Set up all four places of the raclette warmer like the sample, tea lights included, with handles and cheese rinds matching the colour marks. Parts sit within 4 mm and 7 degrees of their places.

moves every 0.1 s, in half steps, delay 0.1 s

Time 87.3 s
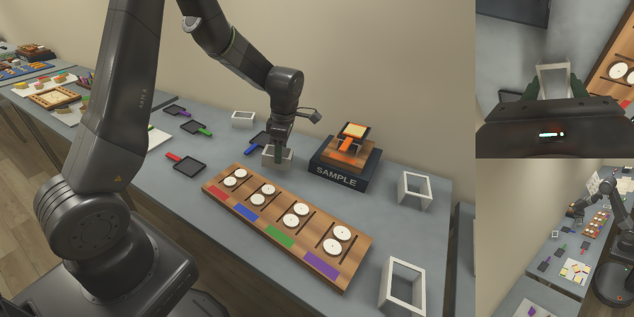C539 R527613395500600500470500405058e469488358

R471454431500436500500
R465474423500426500500
R464488420500422500500
R465496423500424500500
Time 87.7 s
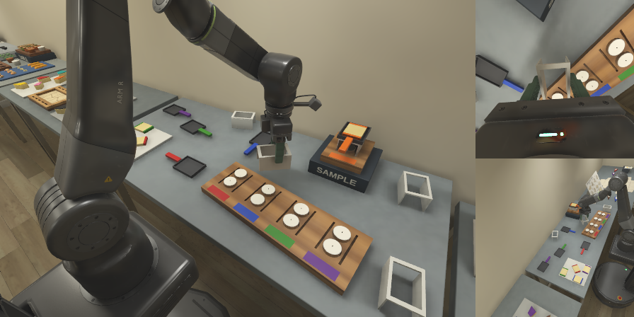C539 R521605381500600501513501401058e463482348

R468500428498430499500
R473508442498442499500
R479516455500456500500
R487526470500472500500
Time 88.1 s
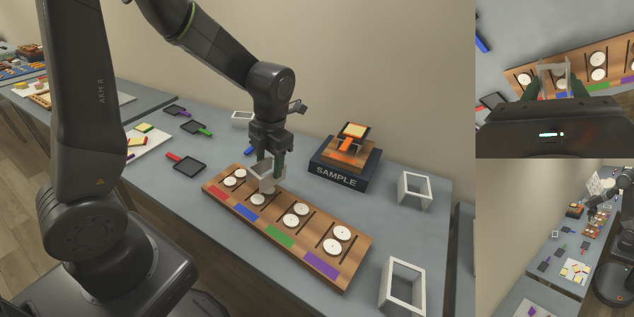C539 R514606365500600501564501423058e458478339

R493530485498484499500
R496522494498492499500
R497510497
hold
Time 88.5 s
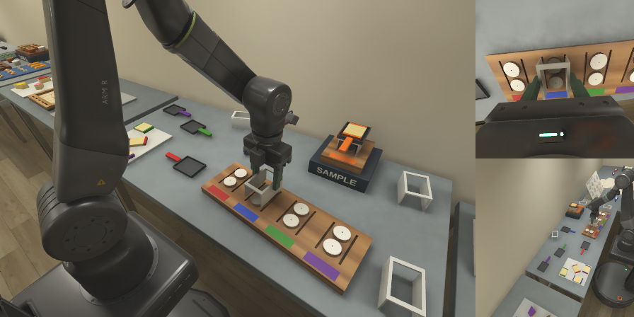C539 R513612362500600500573500431058e461479341

hold
hold
R498502499
R498508499
R498512499
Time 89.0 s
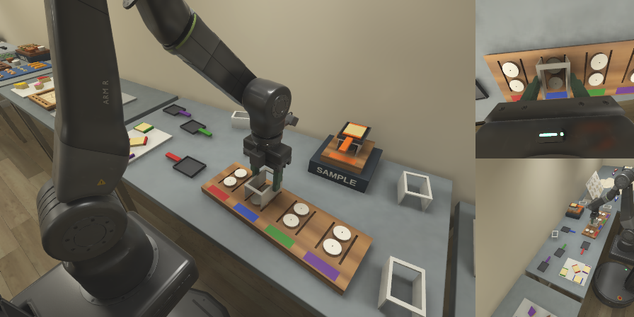C539 R513612362500600500572500431058e461479341

R500512500
R500512500
R498510499
R498508499
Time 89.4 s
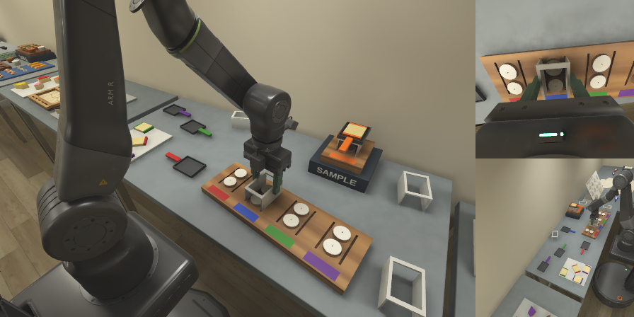C539 R513615362500600500572500431058e463481343

R498506499
hold
hold
R498500499500500500514
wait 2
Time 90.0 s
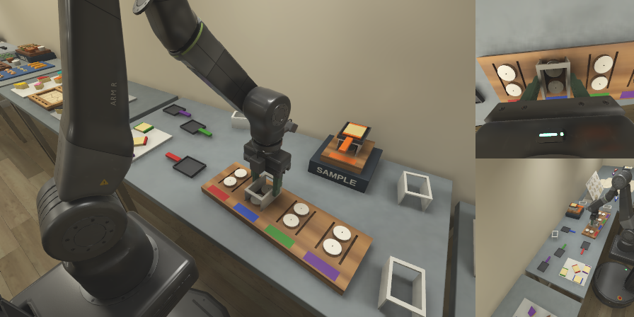C539 R513617362500600500572500431058e464481344

hold
hold
hold
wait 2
R498488499
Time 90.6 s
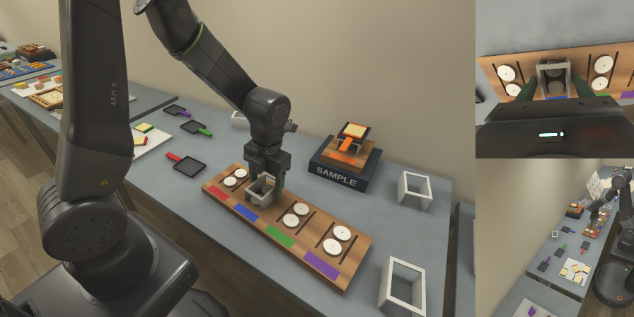C539 R513617362500600500572500431072e465481344

R499474497
R504460493
R513452486500498500503
R528464467500496500500
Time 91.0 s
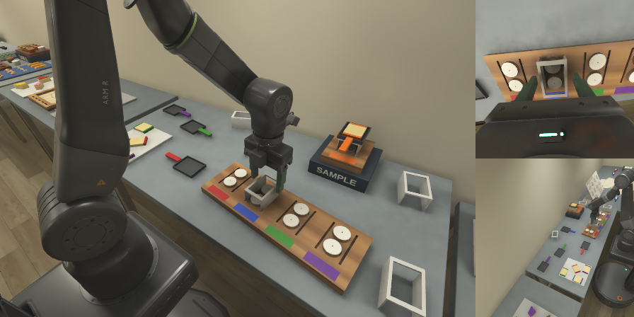C539 R514609360500600500573500432072e460478339

R544482452500494500500
R559494440500494500500
R566498430500494500500
R570498427500492500500
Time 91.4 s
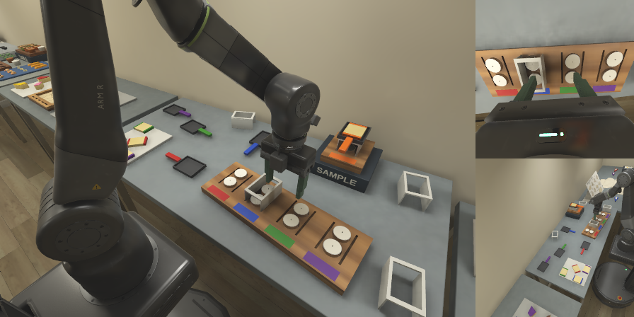C539 R527607347500600501576501435075e466479334

R570500425498492499500
R570500425498492499500
R570500427500492500500
R570498427498492499500
